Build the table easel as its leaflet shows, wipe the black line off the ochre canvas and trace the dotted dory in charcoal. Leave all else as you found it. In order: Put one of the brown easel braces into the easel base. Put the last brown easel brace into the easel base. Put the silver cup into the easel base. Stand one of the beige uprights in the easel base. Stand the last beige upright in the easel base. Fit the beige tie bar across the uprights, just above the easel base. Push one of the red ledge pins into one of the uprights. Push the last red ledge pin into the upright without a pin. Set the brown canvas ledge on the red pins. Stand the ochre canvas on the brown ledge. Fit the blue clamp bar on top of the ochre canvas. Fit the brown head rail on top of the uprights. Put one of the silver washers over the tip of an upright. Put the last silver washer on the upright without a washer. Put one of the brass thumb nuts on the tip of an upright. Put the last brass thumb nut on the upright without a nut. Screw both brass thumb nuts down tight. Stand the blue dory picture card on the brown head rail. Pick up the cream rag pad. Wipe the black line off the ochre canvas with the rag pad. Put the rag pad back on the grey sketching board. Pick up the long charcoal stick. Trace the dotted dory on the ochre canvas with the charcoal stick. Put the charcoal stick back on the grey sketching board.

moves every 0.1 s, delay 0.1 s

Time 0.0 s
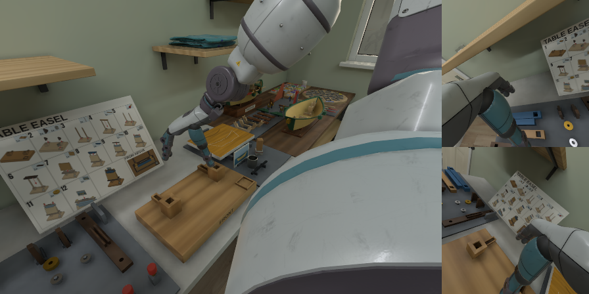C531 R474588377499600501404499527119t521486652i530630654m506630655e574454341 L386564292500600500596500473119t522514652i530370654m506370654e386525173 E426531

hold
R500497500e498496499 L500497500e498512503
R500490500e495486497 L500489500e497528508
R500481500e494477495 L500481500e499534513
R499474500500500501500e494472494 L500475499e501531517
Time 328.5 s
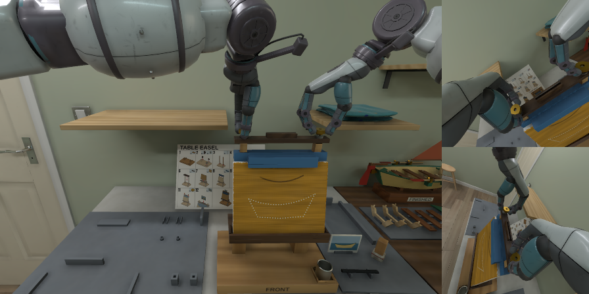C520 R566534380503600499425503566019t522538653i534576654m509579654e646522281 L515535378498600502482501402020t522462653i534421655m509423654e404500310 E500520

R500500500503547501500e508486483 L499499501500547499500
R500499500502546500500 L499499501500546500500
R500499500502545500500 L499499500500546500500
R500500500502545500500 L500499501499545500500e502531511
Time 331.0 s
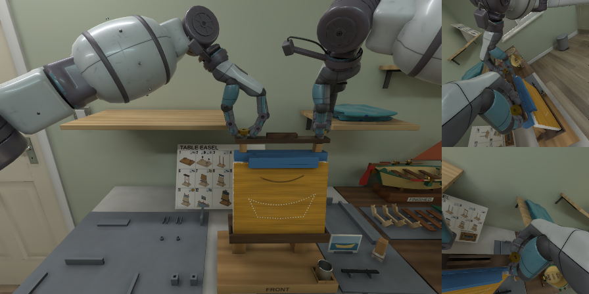C520 R566534380503600500532499595030t521533653i534582654m509585655e642510281 L515535378498600501402498478030t522467653i535416655m509417654e401519315 E500520

R500500500500453501500t500499500i500502500e520522485 L500499500501454497500e482469481
R501500501500454501500 L501499500501455498500
R501499501500454502500m500499500 L501498500501454498500
R501499501499453502500e503518504 L501499499501454499500
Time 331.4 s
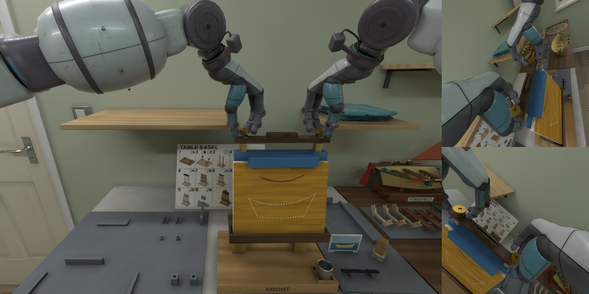C520 R566534379503600500467501595035t521530653i534586654m509586655e648518277 L515535378499600501436500424035t521470653i534414655m509414654e398506309 E500520

R501500501499453501500 L501500500501453499500e521482502
R500500501500452501500 L501500500502452499500e530497512
R499500502500451501500m500499500 L501502501501452499500t500499500i500501500
R500500503499448501500t500504500i500496500m500495500 L501500501501449499500t500496500i500505500m500504500
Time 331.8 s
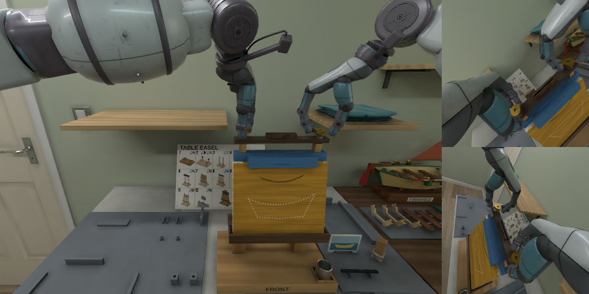C520 R566534379503600501416502554035t521530653i534586654m509586655e644524284 L515535378500600501497501400035t521470653i534414655m509414654e408502312 E500520

R500500502499445500500t500507500i500493500m500494500e466504539 L502499500501445500500t500492500m500507500e553476505
R500500501499448500500t500510500i500490500m500494500 L502499499501448500500t500491500i500506500m500510500e555469499
R499499500499454500500t500504500i500495500m500494500 L501499499501454501500t500496500i500506500m500505500e550472496
R499499500499469500500t500499500i499500500m500498499 L500499499501469501500t500501500i500503500m500501500
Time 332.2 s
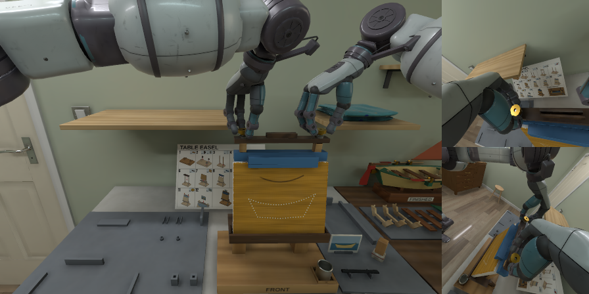C520 R566534379502600501401502484022t522537653i534578655m509580655e631525298 L515535378501600501564500423023t521463653i534420655m509421655e428492312 E500520

Rt500506498i499498499m500495498 Lt502493498i499504499m499503498
R499500501500508499500t501516495i499494498m500493496 L499500500500508500500t502484496i499506498m499507497
R499499499500526500500t501520494i499492497m500491496e521499481 L499499499500526501500t502485496m499506497e474499495
R500499498501541500500t501513496i499495498m500493497 L499499499501541501500t502485496i499507498m500507498
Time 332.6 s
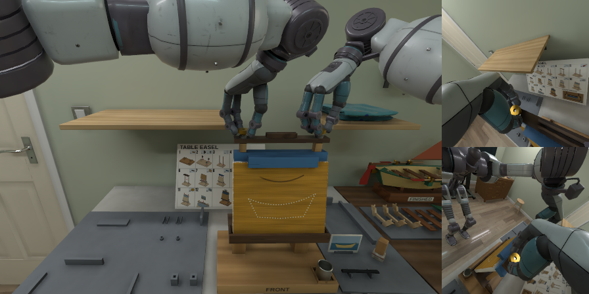C520 R566534380502600500403502475020t522538653i534577654m509579654e631524297 L515535378500600501571501429020t522462653i534422655m509422654e427491312 E500520

R500499498502550500500t501514496i499495498m499492497 L500499499501550501500t501484495i499509497m500508497e448521498
R500499499502553501500t502517495i499494498m499491496 L499499500500553500500t501482495i498510497m500509497
R499499500502551501500t502518495i499493498m499490496e529492463 L498499501500551500500t501481494e450529497
R499499500503549501500 L499499501500549499500i498510497
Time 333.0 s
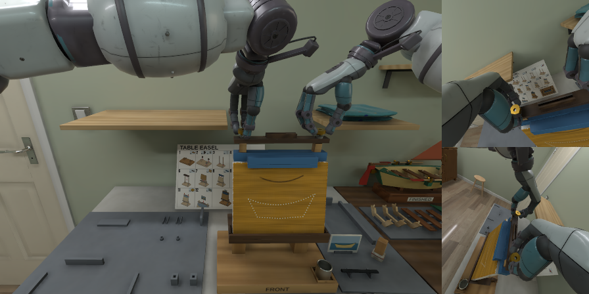C520 R566534380503600499410503543019t521538652i533576653m509579654e644523284 L515535378498600501510501400019t522461653i534422655m509423654e408500311 E500520

R500498499503548501500t502519495 L499499500500548499500
R500499499503547501500i499493498e509486482 L499499500500548499500e474532501
R500499500502546501500 L500499501500547500500
R500499500502546500500 L500499501500547500500
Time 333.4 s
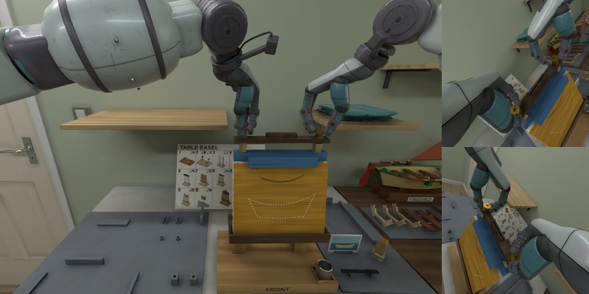C520 R566534380502600500456501590019t521539653i534576654m508579654e648517276 L515535378498600502445501417018t522461653i534422655m509423654e398512312 E500520

R500499500502547500500 L500500501500547499500
R500499500502546499500 L500500501499546499500e511523512
R499499500501545499500 L500500501499545500500e520515513
R499499500501547499500 L501500500499547501500
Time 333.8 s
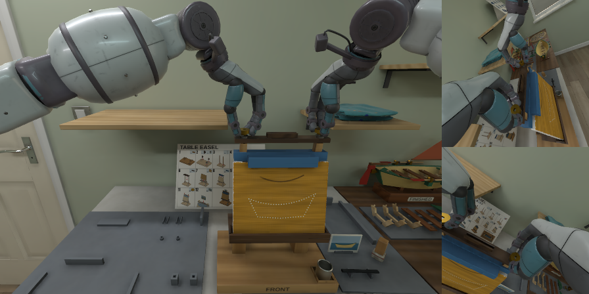C520 R566534379501600500520500598018t521539653i534577654m508579654e642510280 L515535378499600502405500468018t522461653i534422655m509423654e402522316 E500520

R500500501501550499500 L501500500499550501500e541515518
R500499501501550499500 L501501500499550501500t500482494
R500499500501546499500 L502500500500546501500
R501499499500535498500e471487519 L502500499500534501500e540498509
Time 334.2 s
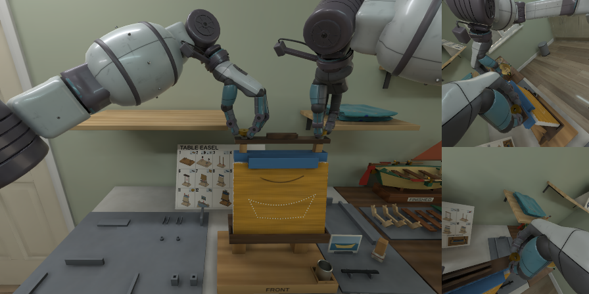C520 R566535380500600501578499563018t521539653i534577654m508579654e629503291 L515535378501600502406500535018t522461653i534422655m508423654e419528323 E500520

R501499499500518498500t504517494i498491497 L502500499499518501500
L500500498
Rt503515496i498492498m500490497
Rt502511497i498494499m500493498 Lt499484495i499509497m500508497
